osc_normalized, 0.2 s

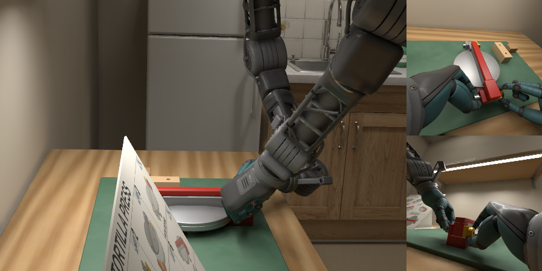R 181 30 48, 77 45 -45, 58 -21 78, 11, tips 14 27 124, 15 62 126, 6 44 70, -10 40 62. L 211 102 49, -43 -49 -76, -90 30 32, 7, tips 15 -29 124, 16 -58 125, 6 -44 71, -10 -41 62. Base. Camera 742 1114 496, -38 -89 -25, -92 38 4

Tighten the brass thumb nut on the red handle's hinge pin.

[0.007, -0.003, 0.002, 0.077, 0.257, -0.006, 1.00, 0.007, 0.005, -0.005, -0.002, -0.002, -0.007, 0.000, 0.000, -0.010, 0.000, 0.000, -0.010, -0.005, 0.000, 0.000, -0.083, -0.246, -0.002, 1.00, 0.000, 0.000, 0.000, 0.000, 0.000, 0.000, 0.000, -0.001, -0.008, 0.000, 0.000, 0.000, 0.000, 0.000, 0.000]
